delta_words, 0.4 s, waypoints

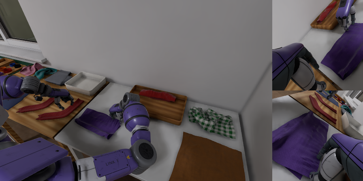R -139 673 580, 0 100 0, -88 0 47, 21, tips 15 22 124, 15 72 125, 7 43 74, -10 40 66. L -429 576 613, 0 100 0, -76 0 -66, 22, tips 15 -21 124, 15 -73 125, 6 -43 74, -10 -40 66. Base. Camera 1468, -2 61 79, 100 3 0

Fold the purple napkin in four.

R left 4 down 2 away 2 tipaway 0 close 9t500505500i500492500m500500500r500500500 L right 0 open 1t500500500i500500500m500500500r500500500
